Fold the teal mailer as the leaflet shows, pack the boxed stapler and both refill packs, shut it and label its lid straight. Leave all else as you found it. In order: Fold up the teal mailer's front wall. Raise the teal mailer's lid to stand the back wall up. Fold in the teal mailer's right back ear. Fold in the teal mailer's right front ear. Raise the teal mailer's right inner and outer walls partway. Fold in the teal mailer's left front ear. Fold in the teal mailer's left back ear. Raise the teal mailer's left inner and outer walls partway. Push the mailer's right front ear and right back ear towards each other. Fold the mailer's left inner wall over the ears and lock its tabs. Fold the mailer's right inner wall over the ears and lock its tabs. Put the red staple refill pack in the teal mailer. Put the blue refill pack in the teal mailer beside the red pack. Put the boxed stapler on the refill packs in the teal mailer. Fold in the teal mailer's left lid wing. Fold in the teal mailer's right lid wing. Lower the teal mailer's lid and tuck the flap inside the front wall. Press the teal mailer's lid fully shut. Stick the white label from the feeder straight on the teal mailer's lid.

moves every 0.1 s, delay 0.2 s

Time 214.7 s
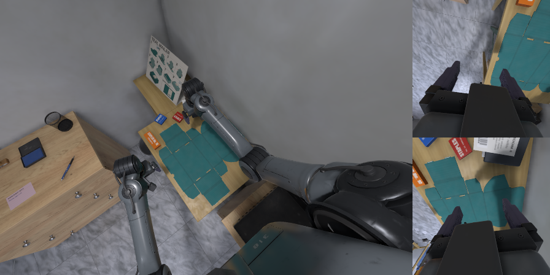C569 R483687350500600500580500560094e539642280 L430694277500600500580500560094e459650192 E463569

hold
R500497500 L500497500
R500490500e500491500 L500490500e500491500
R500482500e500482500 L500482500e500482500
R500477501e500478500 L500477501e500478500
R500476500e500479501 L500476500e500479501
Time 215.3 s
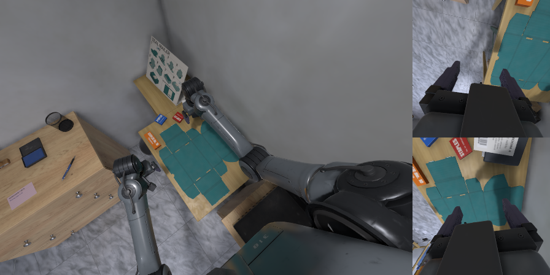C569 R483687350500600500580500560094e539642280 L431693277500600500580500560094e459650192 E463569

R500477500e500479500 L500477500e500480500
R500482500e500480500 L499482500e500480500
R500489500e500482499 L500489500e500482499
hold
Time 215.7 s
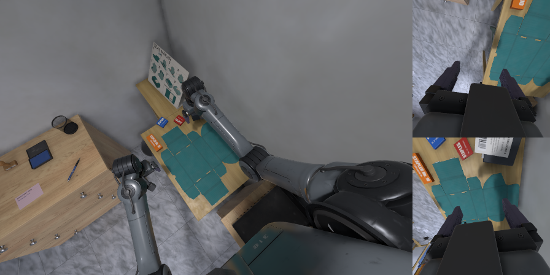C569 R483686350500600500580500560094e539643280 L430692277500600500580500560094e459651192 E463569

hold
hold
hold
hold
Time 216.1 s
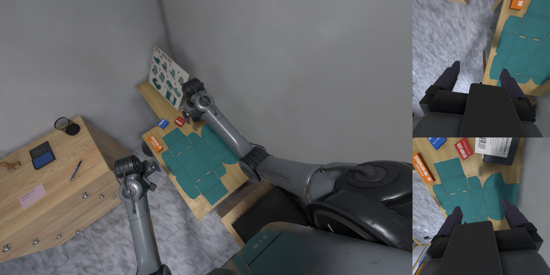C569 R483688350500600500580500560094e539642280 L431694277500600500580500560094e459650191 E463569

R495514481500491504489 L489519495502513499477
R490528462499482508478 L479538490505527499460
R489534452499480509500 L477545485506532499460
R488532457500480510472 L477544488506532500460
R488531459501480510500 L477543490507531501460
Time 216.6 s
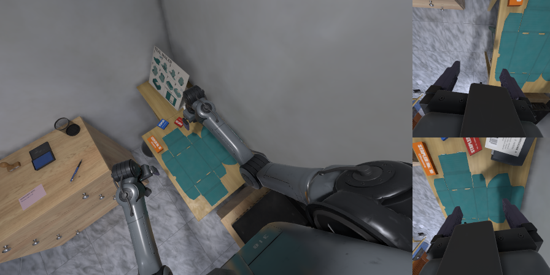C569 R481694342494600499571505570089e540645271 L426702275501600503590497543087e461650190 E463569

R489529460502481509500 L478541489506529501465
R494518474501488506500 L487525492504518501500
R498505493 L495507498
Re503501505
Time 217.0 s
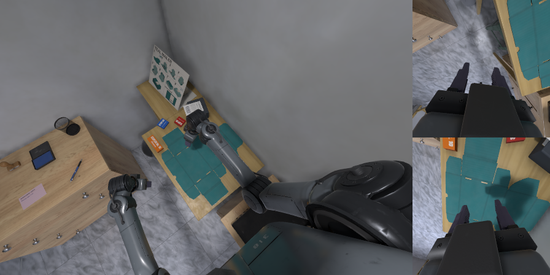C569 R476708323480598496545512588061e541649254 L416722270505599511600496497047e459651188 E463569

R500500500500500500489 L500499501500500500477
R498509488501495502500e507502498 L493511497502508501500
R492522470502487507478e512503487 L483530492504521502500
R490531458503482510500 L483530490504521502500
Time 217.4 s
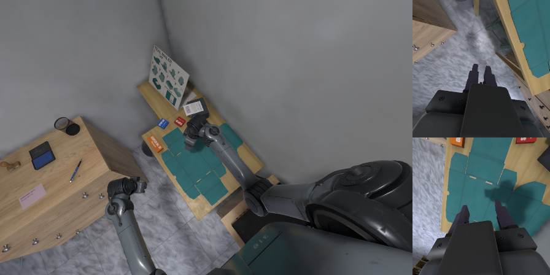C569 R475709321479598496542513590061e542649253 L415723269505599512600496491009e458651188 E463569

R489532455504481511479 L492513495
R489531457505481511500 L500502500
R489531458506481511489
R489531457506481511500 L500500500500500500500
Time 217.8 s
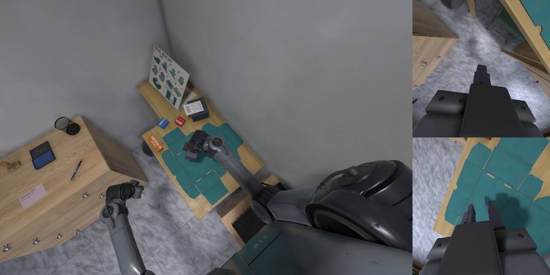C569 R471721305467594494517512598027e549651246 L409733267506599516595499468000e451650187 E463569

R489531456507481511500
R492522469506487508500
R497510487502494503500
hold
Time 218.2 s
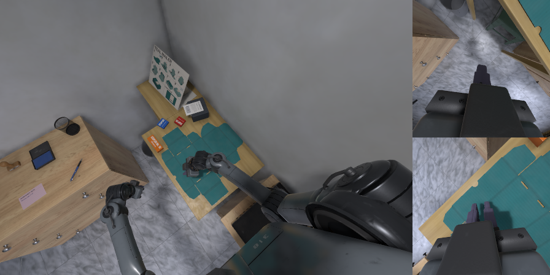C569 R466734286454589492487502599016e558652244 L409733267506599516595499468000e451650187 E463569

hold
hold
B501501496
B503505486
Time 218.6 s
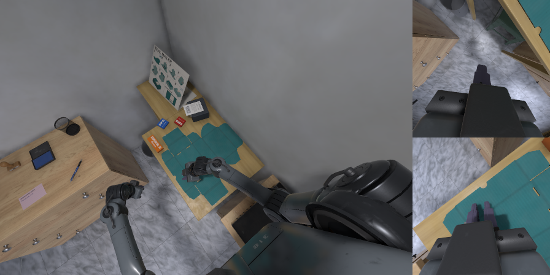C569 R465737283452587491481500598016e559652244 L409733267506599516595500468000e451650187 E463569

B505509472
B508513458
B510516447
B512519439
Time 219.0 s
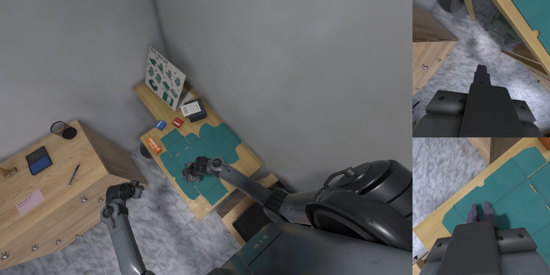C569 R465737283453588491481500598016e559652244 L409733267506599516595499468000e451650187 E463569

B514521433
B515522429
B515522428
B514521430
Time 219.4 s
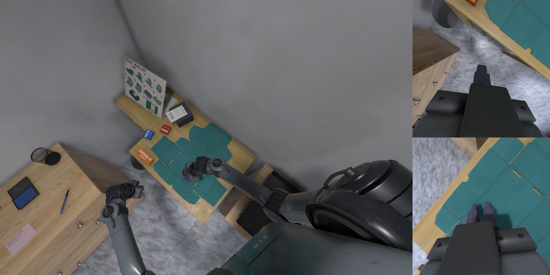C569 R465737283453588491481500598016e559652245 L409733267506599516595499468000e451650187 E463569

B512520435
B511517444
B509514454
B507511466
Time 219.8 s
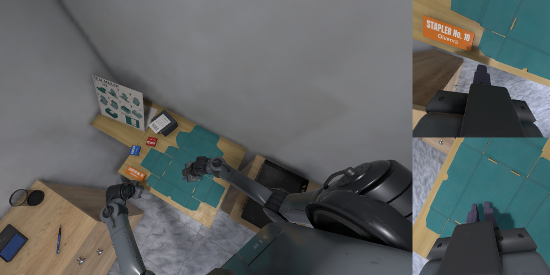C569 R465737283452588491481500598016e559652244 L409733267506599516595499468000e451650187 E463569

B504507479
hold
hold
B500500500
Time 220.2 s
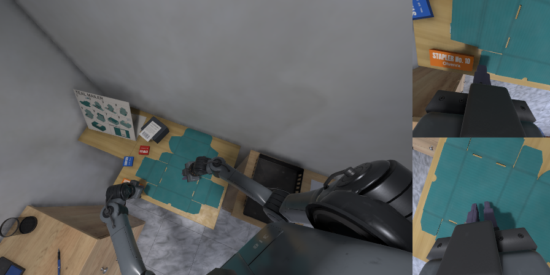C569 R465737283452587491481500598016e559652244 L409733267506599516595499468000e451650187 E463569

hold
hold
hold
hold
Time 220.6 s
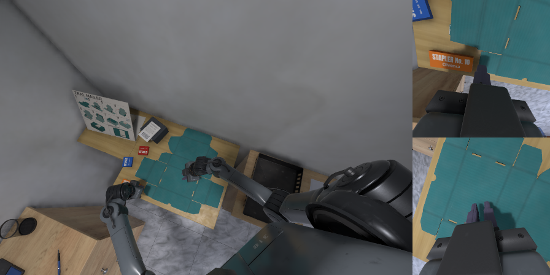C569 R465737283453588491481500598016e559652244 L409733267506599516595499468000e451650187 E463569

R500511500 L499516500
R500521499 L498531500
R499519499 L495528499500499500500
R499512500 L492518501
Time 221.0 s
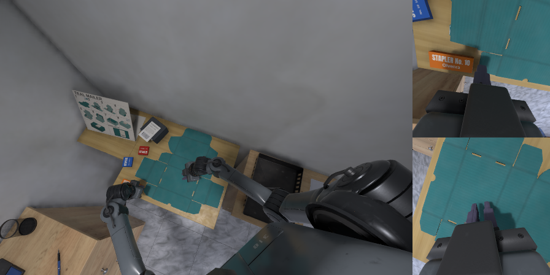C569 R465739283453588491481500598016e559652245 L409736267506598516595499468000e450650188 E463569

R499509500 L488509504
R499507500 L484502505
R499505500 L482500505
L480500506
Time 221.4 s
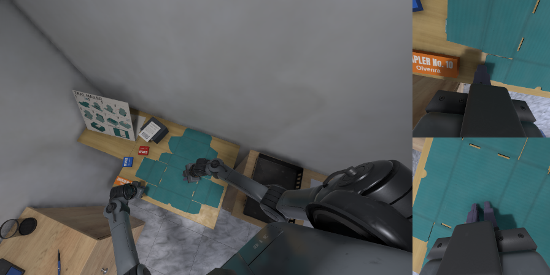C569 R465745283453588491481500598016e556652248 L406745268506598516595499469000e444647193 E463569

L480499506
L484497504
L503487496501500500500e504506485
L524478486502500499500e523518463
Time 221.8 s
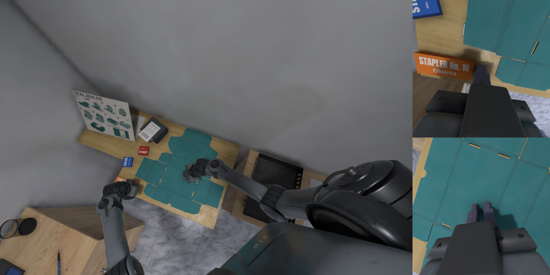C569 R465745283453588491481500598016e556652248 L398745270506598516595499469000e437644199 E463569

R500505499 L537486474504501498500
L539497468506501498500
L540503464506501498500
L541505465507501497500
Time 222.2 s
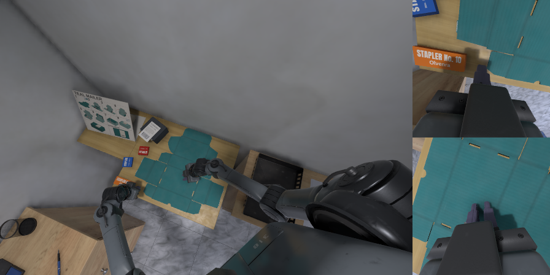C569 R465745283453588491481500598016e556652248 L405739265507598520595499468000e444649187 E463569

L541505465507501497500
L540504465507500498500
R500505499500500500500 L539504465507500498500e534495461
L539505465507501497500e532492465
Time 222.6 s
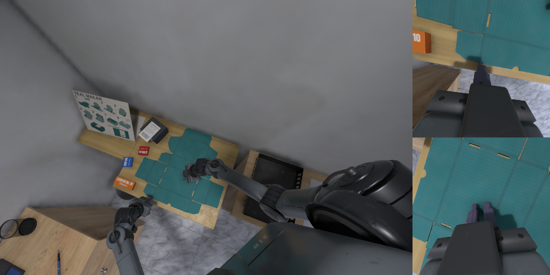C569 R465745283452587491481500598016e556652248 L423740249511595529594499467000e460652167 E463569

L539505466507501497500e529489466
L538504465507501498500e527486466
L539504465507501498500e527484468
L537504467506501498500
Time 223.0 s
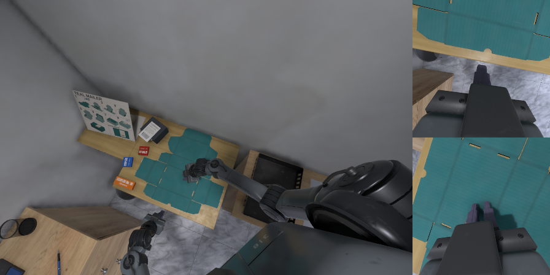C569 R465745283452587491481500598016e556652248 L440742234515591539594499466000e474648150 E463569

L523502479504500499500
L508501493
hold
hold
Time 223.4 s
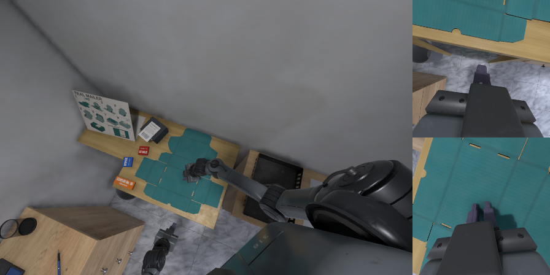C569 R465745283452587491481500598016e556652248 L455744221517587547594500465000e483642138 E463569

hold
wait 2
R506505497
R511505495
R516505493
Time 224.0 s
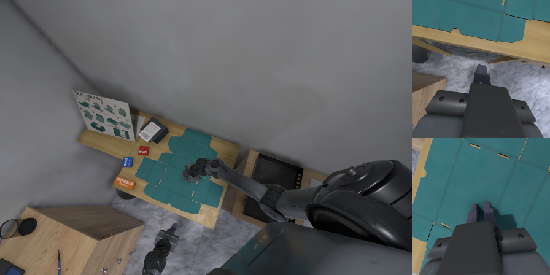C569 R465745283452587491481500598016e556652248 L455744221517587547594500465000e484642138 E463569

R519505492 L502500499
R519505492
R518505492
R517505491
